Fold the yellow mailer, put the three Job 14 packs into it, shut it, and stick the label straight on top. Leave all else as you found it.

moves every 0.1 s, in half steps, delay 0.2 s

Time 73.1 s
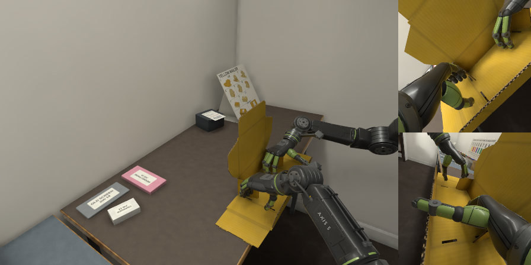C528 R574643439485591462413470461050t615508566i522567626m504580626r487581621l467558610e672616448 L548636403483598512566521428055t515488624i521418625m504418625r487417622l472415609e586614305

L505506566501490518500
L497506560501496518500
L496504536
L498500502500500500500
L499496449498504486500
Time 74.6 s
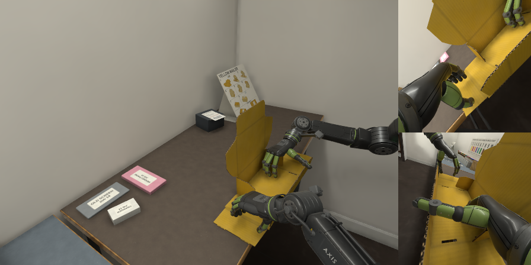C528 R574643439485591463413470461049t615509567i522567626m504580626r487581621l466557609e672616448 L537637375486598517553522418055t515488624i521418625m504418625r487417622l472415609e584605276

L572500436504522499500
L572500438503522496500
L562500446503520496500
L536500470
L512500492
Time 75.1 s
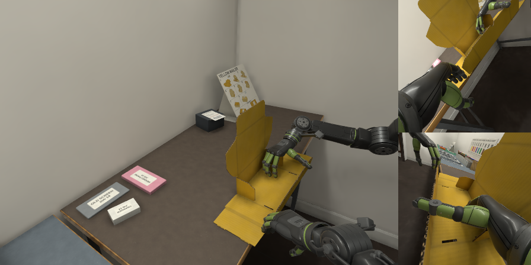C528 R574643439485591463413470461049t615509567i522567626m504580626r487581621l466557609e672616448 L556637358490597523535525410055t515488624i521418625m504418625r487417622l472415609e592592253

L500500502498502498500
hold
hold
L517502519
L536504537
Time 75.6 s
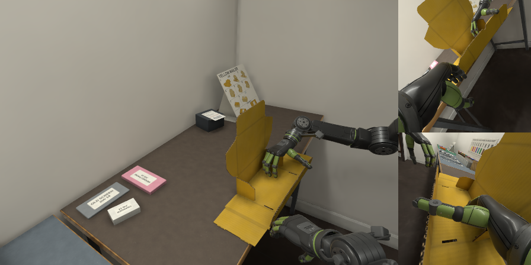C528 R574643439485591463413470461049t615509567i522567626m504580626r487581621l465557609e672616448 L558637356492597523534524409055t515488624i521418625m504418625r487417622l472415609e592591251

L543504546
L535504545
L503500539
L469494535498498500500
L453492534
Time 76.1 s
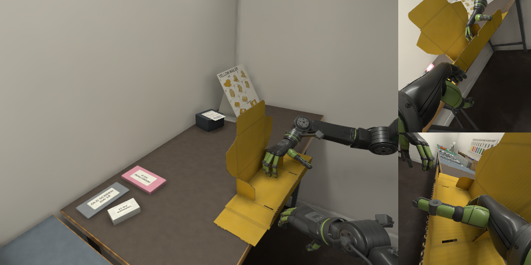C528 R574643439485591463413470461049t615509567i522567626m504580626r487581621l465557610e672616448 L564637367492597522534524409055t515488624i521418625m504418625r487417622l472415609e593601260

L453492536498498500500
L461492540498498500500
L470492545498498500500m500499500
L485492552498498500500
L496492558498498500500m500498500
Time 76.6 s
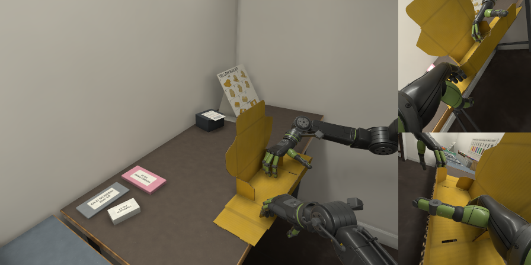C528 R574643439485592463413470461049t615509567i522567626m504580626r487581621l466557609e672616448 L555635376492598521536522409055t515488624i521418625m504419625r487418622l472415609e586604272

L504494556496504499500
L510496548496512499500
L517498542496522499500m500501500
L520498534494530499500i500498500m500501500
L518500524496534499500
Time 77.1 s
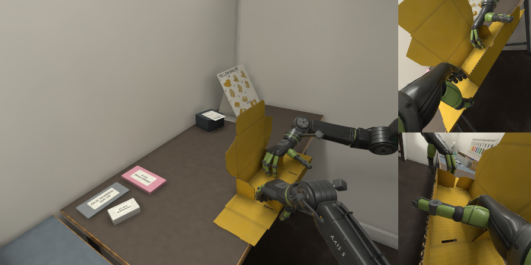C528 R574643439485592463413470461049t615509567i522567626m504580626r487581621l466557609e672616448 L556634390495598518528519406055t515488624i521419625m504418625r487418622l472415609e581606286

L514502513500534500500
L513502506500534500500
L511502506500534500500
L511504504500534498500
L510504502498534498500
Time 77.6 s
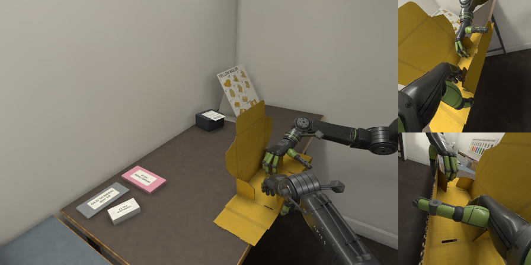C528 R574643439485592463413470462049t615509567i522567626m504580626r487581621l466557609e672616448 L561635394500598517496517402055t515488624i521418625m504418625r487418622l472415609e576602290

L510504502498534500500
L510502502500530500500i501500500
L502498498502506500500
L494498497500480500500
L491498494498468500500
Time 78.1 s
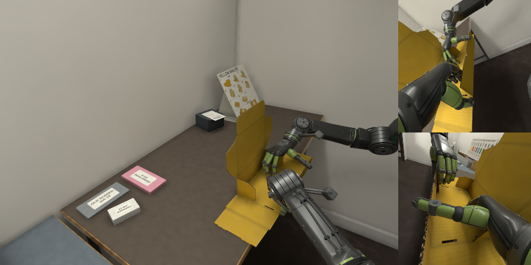C528 R574643439485591463413470461050t615508566i522567626m504580626r487581621l466557610e672616448 L563635394505598517473518405055t515488624i521418625m504418625r487418622l472415609e574600292

L489496496500464500500
L486496498500464500500
L488496498500466500500
L490498500500466500500i500501500
L487498496502466502500
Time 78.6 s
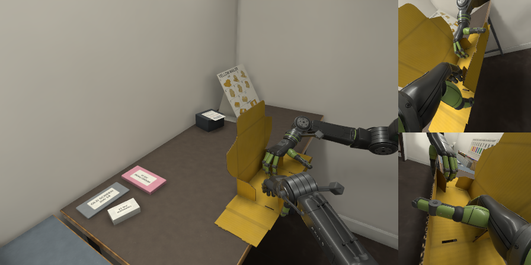C528 R574643439485591463413470461050t615508566i522567626m504580626r487581621l466557610e672616448 L560634392500599517505517402056t515488624i522417625m504418625r487418622l472415609e577602288

L475504469506472503500
L464510441512480502500
L467512431518498503500
L479510437518518503500
L482508440518526503500
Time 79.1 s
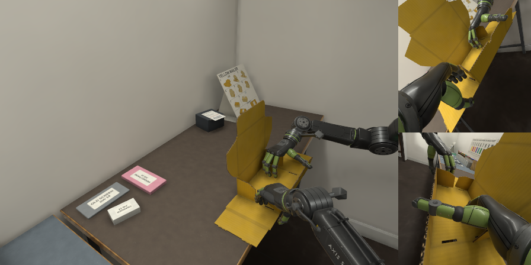C528 R574643439485591463413470461050t615508566i522567626m504580626r487581621l466557610e672616448 L553636382494597525524526406055t515488624i521418625m504418625r487418622l472415609e582602275

L481506446518524503500
L487504467512514502500
hold
hold
hold
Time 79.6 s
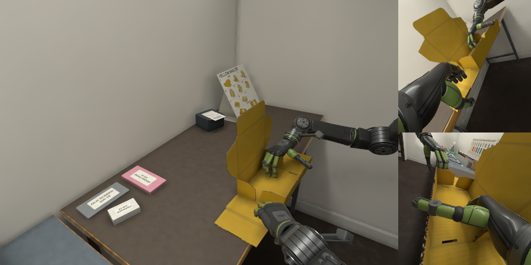C528 R574643439485591462413470461050t615508566i522567626m504580626r487581621l466557610e672616448 L550637371496593538508538408055t515488624i521418625m504418625r487418622l472415609e584595264

hold
L515506495507514497500t500494500i500506500m500506500r500506500l500506500
L531514487513528496500t500495500i499502500m500501500
L535516484517534497500t501481497i499509499m500504499r500506500l500506500
L535514486519534497500t500496500i500505500m500505500r500505500l500505500
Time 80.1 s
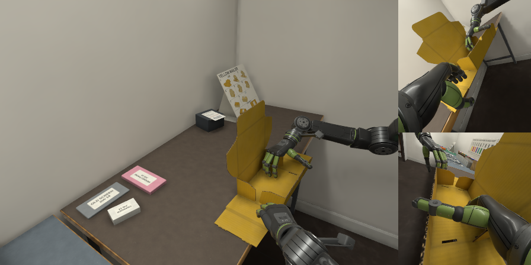C528 R574643439485591463413470461050t615508566i522567626m504580626r487581621l466557610e672616448 L553638370502591542499542409048t515485624i521422625m504422625r487422622l472420609e585596263

L535514486519534497500t500497500m500504500r500505500l500505500
L534516490519530497500t499502502i500503501m500504501
L527524495519518493500t500496500i500503500m500501500
L520534500518506489500t502478495i499511498m500505499
L513544504517492485500t500500499i500501500m500502500
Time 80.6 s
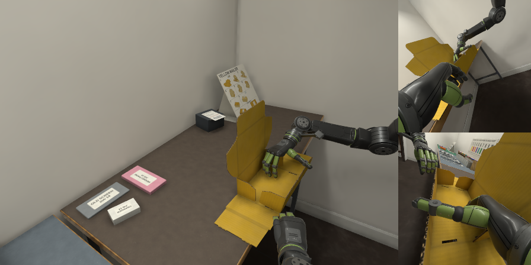C528 R574643439485591462413470461050t615508566i522567626m504580626r487581621l466557610e672616448 L563643367518581556478559422035t515477625i521428626m504426625r487428622l472426609e592605266

L506550509517480483500
L504554511520474481500t499512502
L504552511520474481500
L504552513518476481500i500499500e545538532
L501548516517476483500e540534536
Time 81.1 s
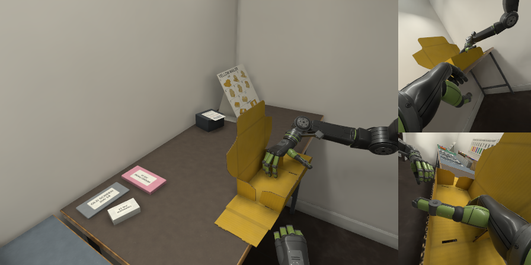C528 R574643439485591463413470461050t615508566i522567626m504580626r487581621l466557610e672616448 L565656369519565573501574433033t515477624i521429626m504428625r487428622l472426609e604616272

L487530526510476490500e529524533
L475510536503476496500e518516527
L466500543500476500500
L467494539498478500500
L473472516498486498500
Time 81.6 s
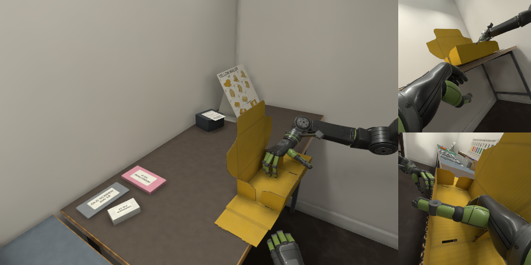C528 R574643439485591462413470461050t615508566i522567626m504580626r487581621l466557610e672616448 L560662376506557582522579443034t515477624i521429626m504428625r487428622l472426609e611623281

L479446492499492496500
L480434486
L481432493502500500500e478476464
L481434505503504507500
L477436514505504515500
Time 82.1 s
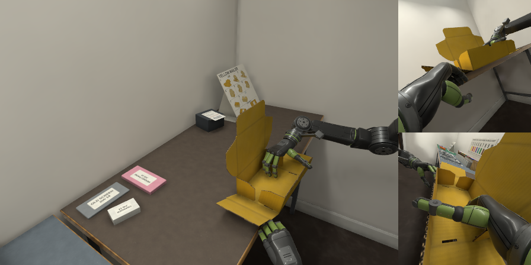C528 R574643439485592463413470461049t615509567i522567626m504580626r487581621l465557609e672616448 L554649376502558582527578444033t515477624i521429626m504430625r487428622l473428609e609620275

L475442526507506519500m500498500
L473448536508506522500
L468450541508506524500
L470454541506508521500i500497500
L486458544504506513500i500497500m500501500
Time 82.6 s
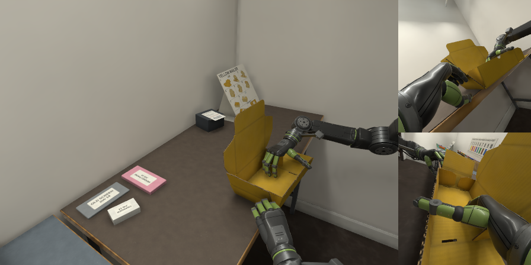C528 R574643439485592463413470462048t615510567i522567626m504580626r487581621l465556609e672616448 L546632384495551586507586449033t515477624i521431625m504428625r487428622l473426609e602619280

L507466544501506504500i501496500e475492516
L516474546496508501500
L516478546490510500500
L514488545482516501500i500497501
L515498541475520502500
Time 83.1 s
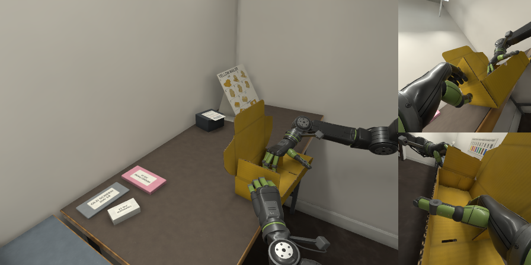C528 R574643439485592463413470462048t615510567i522567626m504580626r487581621l465556609e672616448 L547625395499553585500585447032t515477624i521431624m504429625r487428622l473426609e593616285

L511506530471522503500i501493502
L504508521471524505500
L498506514471524505500
L498506512473524505500
L498508512473524505500i500501500
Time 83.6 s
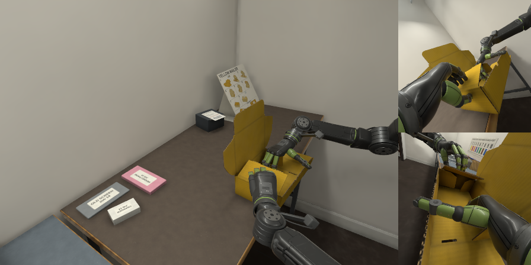C528 R574643439485592463413470462048t615510567i522567626m504580626r487581621l465556609e672616448 L550625401514574566482567428036t515478624i522425626m504429625r487428622l473426609e578604291

L500508512473524505500i499502500m500499501
L502510513472524509500i499503499e462456542
L502512513472522511500
L502518511471522513500i500502500m500498502
L502524511471522513500i500501500
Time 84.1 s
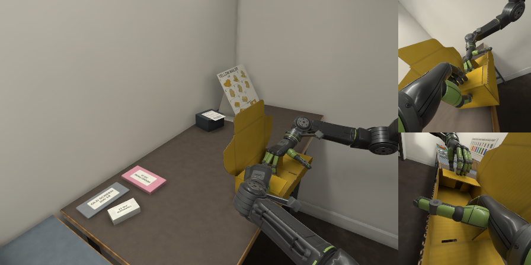C528 R574643439485592463413470462048t615510567i522567626m504580626r487581621l465556609e672616448 L550626403519587545463549421034t515478624i521428625m504430623r487428622l473426609e568593301

L504530511471522513500
L504534511471522513500m500495505
L503534507478514508500
Lm500491508
Lm500489508
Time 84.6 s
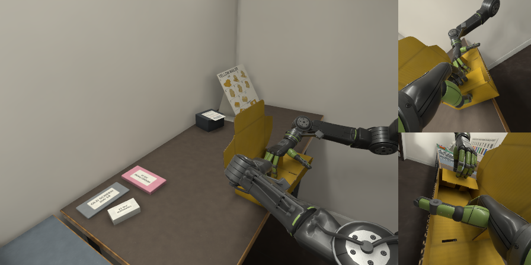C528 R574643439485592463413470462047t615511568i522567626m504580626r487581621l465556609e672616448 L550626405515596524445528422031t515478624i521429625m504435620r487428622l473426609e564585312

Lm500487509
Rt500502500l502502499 L502536498m500486509
Rt505508488l503504499 Lm500486509
Rt505508488l503505499 Lm500485508
Rt504508487l502504499
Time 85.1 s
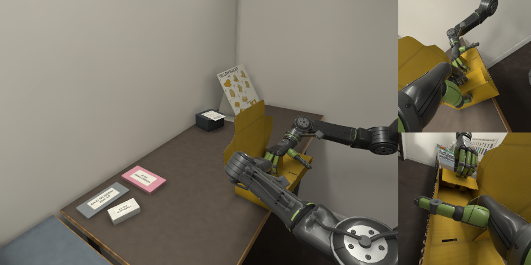C528 R574643439484592463413470462044t617514564i522567626m504580625r487581621l466558608e672616448 L550626405514596524444528422034t515478624i521429625m504428625r487428622l473426609e563585312

Rt501502497m499500500r500501501l499500500 Lm500498502
Rt498498505l498497501
Rt497496509m498501500r500501502 Lm500503500
Lt500500501i500503501m500505500
Rt500501500m500500501r500501500 Lm500507499
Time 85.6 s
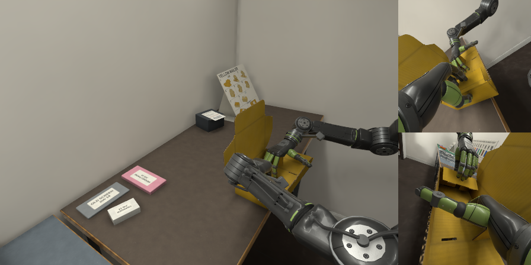C528 R574643440482592465414468461041t618518560i522567626m503581625r488580622l466559609e673617448 L550627405516596524445528422041t515478624i521427625m504418630r487428622l473426609e564585313

Rt501502497m501500500r499501499 Lm499508498
Rt502502495r498501499 Lt500499500i501503500m500509497
Rt501501498m502499500 Lm500511497
Rt500500501 Lt500498499i501504499m500513495
Rm501498501r501499500l499500500 Lm500514494
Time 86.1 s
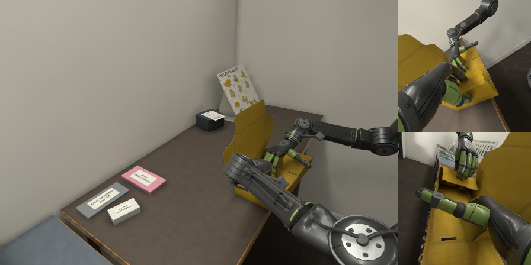C528 R574644440482592465414468461040t620519556i522566626m504581625r487581621l466558609e673617447 L550627405516596523445528422040t515479625i521428626m504420629r487428622l473426609e564585313

Lt500497499m500510495
hold
Ri499499499m498500500 Li499500501
Rm497500500l500501500 Lm500502500r500506500l500505500
Rm496501500 L500498500t501492499i499503500m500501501
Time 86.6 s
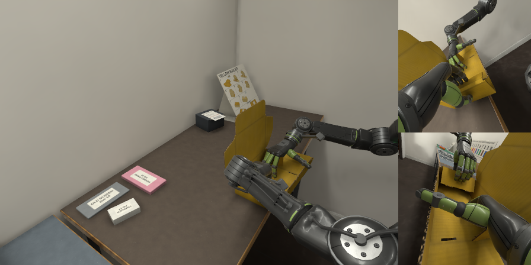C528 R574644440482592465414468461039t619519559i521566626m505580625r487581621l466558609e673617447 L550630405515597521444526421034t515480624i522431625m504430624r487428622l473426609e564586313

Ri500501500m496500500l500502501 L500494500t501489498i500505498l500505500
R503514494492498499500r500500501 L502490500t501491499i500503499r500502499
R499512494491498506500i501501501m499499501r500501501 L502488500t501493499r500502499l500502500
R501510492491500506500m504499500l499500500 Lt501495499
R508510491m505499500 L500494500t500497500i500501500r500501500
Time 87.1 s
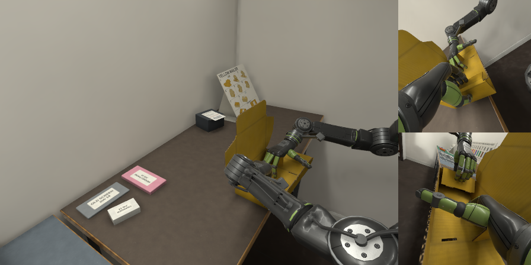C528 R574644439479590463415464461039t619519558i521566625m501581625r487581622l466559610e674618446 L550629404515597521444526421032t515478624i521432625m504430625r487432622l473432609e564585313

R510510492t499499503i500499500m503500500 Li501500500r501500500
R512510490t499498504 L502498500t500498500
Rt498497505m499500500r500499500 Li500499500
Rt498497506m499500500l501498499 Lm500500499
Rt498497507l502497499 Lr499500500
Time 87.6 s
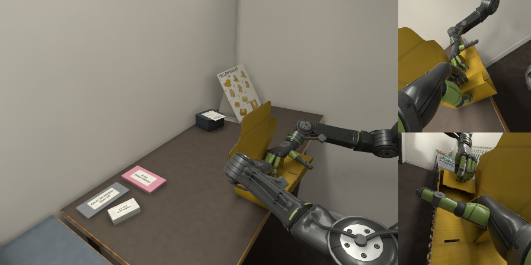C528 R575643438478590461415463462039t619519558i521566626m505580625r487581622l465559609e675618446 L550628405515597521444526421033t515479625i522432625m504429625r488432622l473433609e564585313

Rt497497507l502496498 Lt500498500
Rl502496499 Lm500501500
Rt498498505
Rl499502501
Rt491492518l497505502
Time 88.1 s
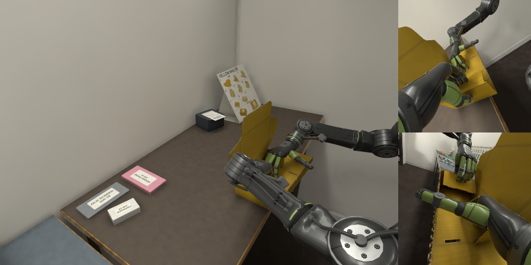C528 R575643438479589461415463462039t619519560i521566626m504580625r487581622l467556608e675618446 L550628405515597521444526421034t515479625i521431625m504429625r487432622l473433609e564585313

Rt491493519l496506502
Rl496506502
hold
Rl500501500 L500502500498500500500
Rl503496498
R505516497
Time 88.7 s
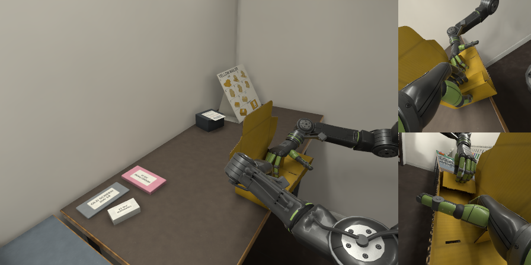C528 R575643437480589460415464463041t616517566i521566626m504580625r487581622l463562610e675618446 L550628404515597521444526421034t515479625i521431625m504429625r487432622l473433609e564585313

L500500500
hold
hold
R502516498
L500502502
R500516500 L499510504493506507500
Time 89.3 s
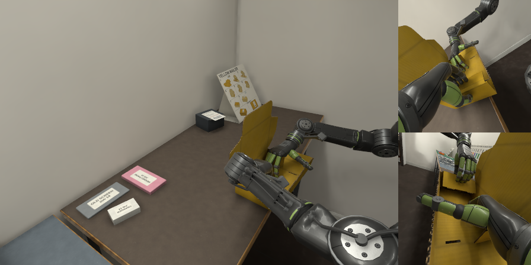C528 R575643438480589460414464463041t616517566i521566626m504580625r487581622l466558608e674618446 L550628404515597521444526421034t515479625i521431625m504429625r487432622l473433609e564585313

L499520508486512512500
R502518498 L498524510481516515500
L499526508481516515500
L497528508481516515500
L497528506481514515500
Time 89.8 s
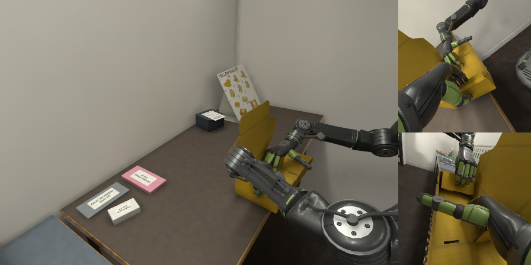C528 R574643438480589459414464463041t616517566i521566626m504580625r487581622l466558608e674618446 L549632406507599508435511425035t515480625i521430625m504429625r487432622l473433609e564582322

L498520502488508510500
L498512498495504505500
hold
Lm500500501
Lt500492499i500504500m500501501
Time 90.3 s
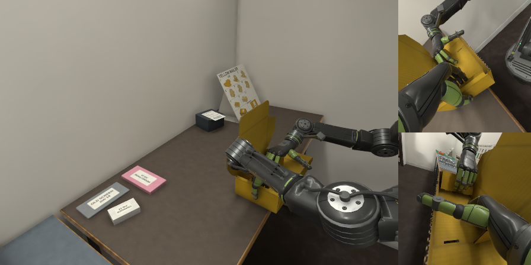C528 R574643438480589459414464463040t616518566i521566626m504580625r487581622l466558608e674618446 L549635407500600500429500430037t515481625i521429625m504429625r487432622l473433609e564580328

L497510495500500500500t500489498i500506499m500502500r500501500
R502518498 L495510495500500498500
R500518498 L495508493501500496500
R500516498 L497508493502500498500t499490498i499507499m501503499
L495508495502500498500t499489498i499508499m501504499r500502500
L495508495503500496500
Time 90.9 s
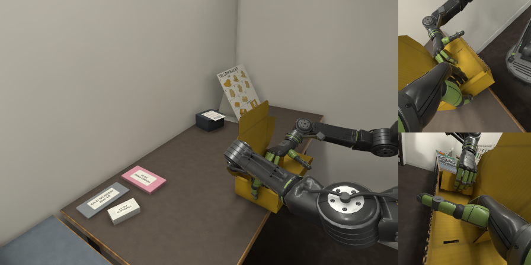C528 R574643438480589459414464463041t616517566i521566626m504580625r487581622l466558608e673617446 L549635407503600502429503430035t515479625i521429625m504428625r487432622l473433609e565580327

R502518498 L497508493t499488497i500510498m500505498r501503499
L495508493500498498500
L495508493503498496500t500486497i500511497r501504499
hold
L495506493502500498500t501485497i499512497m500505499r500503499
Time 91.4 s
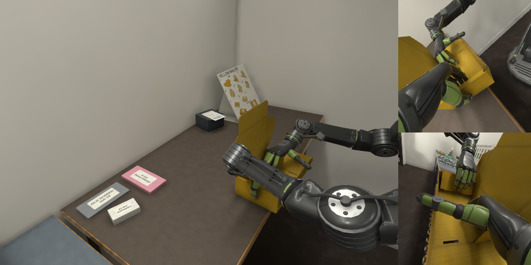C528 R574643438480589460414464463041t616517566i521566626m504580625r487581622l466558608e673617446 L549635406506600505430508429033t515477624i521429625m504429625r488433622l473433609e565581327

L495506493503500496500
L493506493t501483496i499513497m500506498r500504499
L493506493503500496500
L493506493503500496500t501483496i500515497m500507498
L493506493503498496500t501482495i500516496
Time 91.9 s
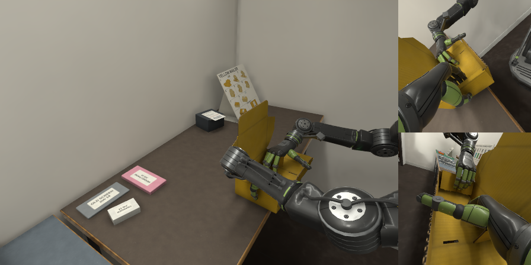C528 R574643438480589460414464463041t616517566i521566626m504580625r487581622l466558608e673617446 L548635406509599508430512430031t515475624i521429625m504429625r488432622l473433609e565582326

hold
L493506493503500496500t501481495i499517495m501508498r500506498
L493506493503500496500
L493506493503498496500t501480495i499519495
L494506491503498496500t501479494m500509497
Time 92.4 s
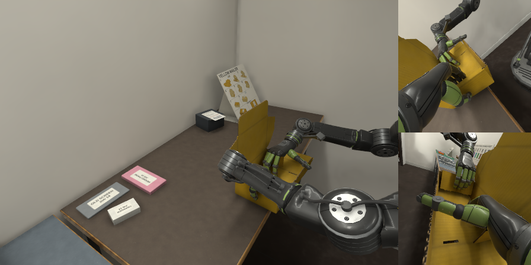C528 R574643438480589460414464463041t616517566i521566626m504580625r487581622l466558608e673617446 L548635406512599511430516430029t515473623i521429625m504430625r487433622l473433609e565583326

Lt501478493i500520494l500501500
L494506491503500496500t502477493i500521494m500510497r501506498
L492506490
L494506491503498496500t502476492i499522493m500511496r501507498
L494506491
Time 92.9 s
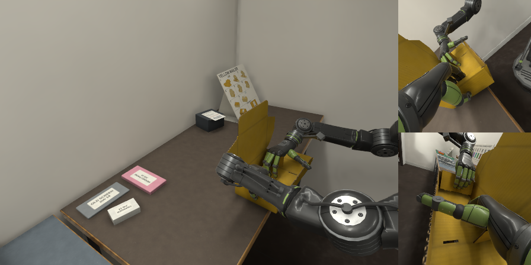C528 R574643438480589460414464463041t616517566i521566626m504580625r487581622l466558608e673618446 L548635405515598514431520431027t515472623i521429626m504430625r487432622l473434609e566583326

Lt502475491i499523493
Lt503474491i500524492m501512496
Lt503473490
hold
L495504493500498498500t502478493i499519495m500509497r500506498
L499492494505492495500t500493498i499507499m500503499r500502500
L503476494508486491500t500501500i500499500m500499500r500499500l500499500e491504460
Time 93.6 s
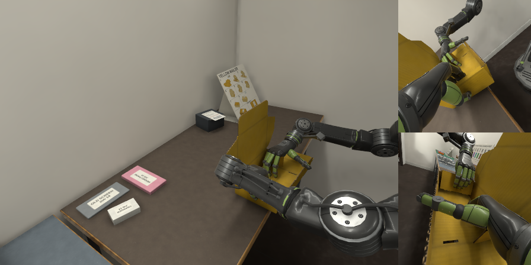C528 R574643438480589460414464463041t616517566i521566626m504580625r487581622l466558608e673618446 L547635405516597516432522431026t515471623i522430626m504430625r487432622l473434609e566584326

L507462497510484492500t500502500i500497500m500497500r500497500l500497500
L508460501512484492500
R504516503501502506500 L508476501
R503516507499506506500 L504490503503498496500
R503516509499508508500 Lt501496499
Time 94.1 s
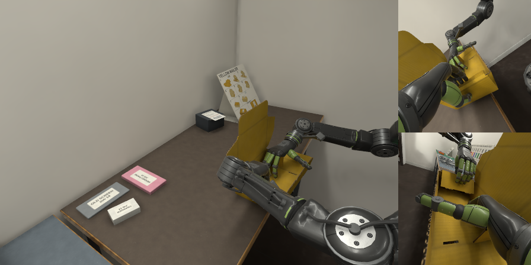C528 R574643438480589460414464463042t617516565i521566626m504580625r487581622l466558608e674618446 L548628405519595525442531425035t514477624i522427626m504427625r487430622l473431609e564585316

R503516509499508508500 Lt501495499
R503516509501508506500 L502500500
R503516507501508506500 Lt501494499
R503516505 Lm500502500
hold
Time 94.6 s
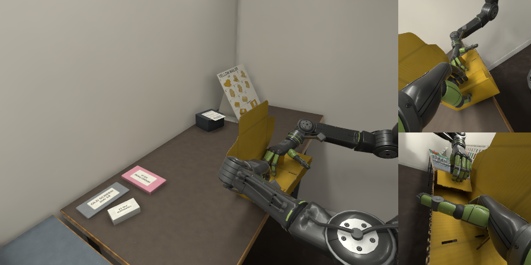C528 R573642440475588461413462470042t617516565i521566626m504580625r487581622l466558608e676619445 L549628405520595525442533425035t515476624i522427626m504427625r487430622l473431609e564585316

Lt501493499
Lt501493498m500502499
Lt501493498
Lt501493498
Lt501492498m500502499
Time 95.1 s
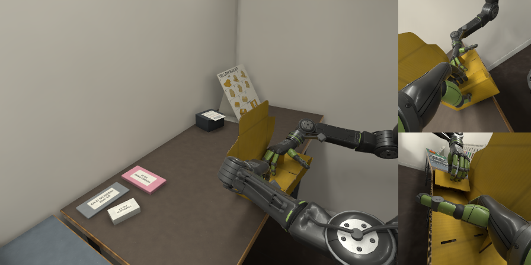C528 R573642441474588461412461472042t617516565i521566626m504580625r487581622l466558608e676619445 L549628405520595525442533425033t515476624i522427626m504427625r487430622l473431609e564585316

R504518503501504504500
R503518507501506504500 L504500503498500502500t502492498
L505508505490504508500m500502500
L505518509483510515500
L506524509478512519500
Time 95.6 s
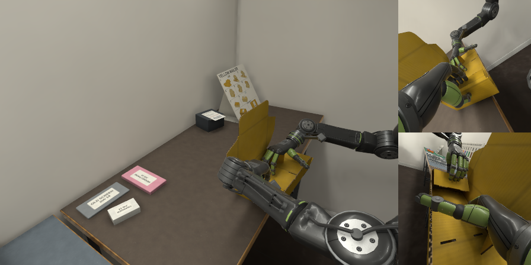C528 R573642441473588461412461474043t617515564i521566626m504580625r487581622l466558608e677619445 L548628405518596522441529425031t514474623i522427626m504428624r487430622l473431609e564585317

L506526509476512520500
L506526509478512521500
L505526509480512519500
L505518507486508512500t500494500
Li499501500m500500501
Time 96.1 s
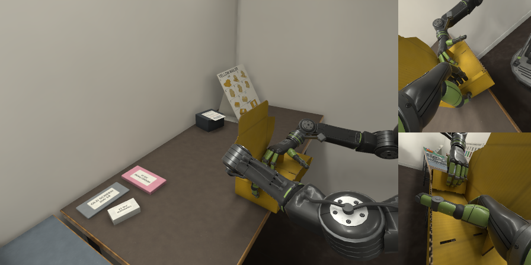C528 R573642441473588461411461474042t617516564i521566626m504580625r487581622l466558608e677619445 L548634406504600504431505428031t516474623i522427626m504429625r487430622l473431609e564580326

hold
Lt499493499
Lt500492499i499506499m500503500r500505500l500501500
L502502502502500498500t501478494i499515497m500507498
L500502502t503464485i499522493m501511496
